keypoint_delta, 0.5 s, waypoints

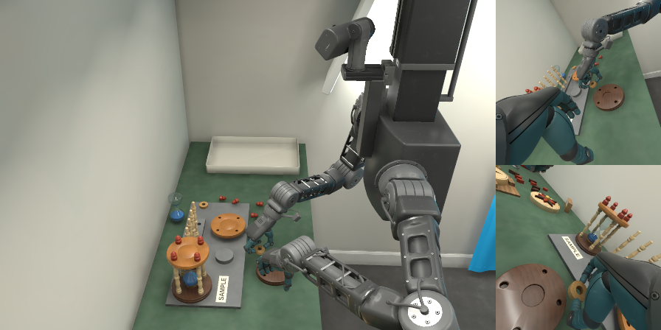R 23 1131 1149, -1 100 0, -88 -1 -47, 18, tips 17 24 106, 17 70 108, 6 45 63, -10 42 56. L 73 1008 915, 0 100 1, 53 1 -85, 66, tips 15 -7 124, 21 -87 126, 4 -88 125, -12 -88 122. Base. Camera 1184, -1 56 83, 100 1 0

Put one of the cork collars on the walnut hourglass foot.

R546525449487500491514500504t500506498i501494498m500500500r500500500 L500500500503500496498500504t500501500i501500500m500500500r500500500
